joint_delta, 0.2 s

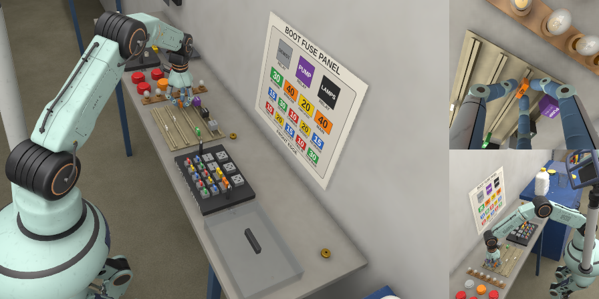R joints -39 45 72 -6 57 43, 465 392 922, 1 0 -100, 100 -1 1, 24, tips 0 -20 146, 17 10 146, -17 10 147. Torso joints 278. Base. Camera 61 -675 1753, 37 63 -69, 89 -44 7

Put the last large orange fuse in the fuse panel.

R500500500500500500492t500504501i496498501m505497500
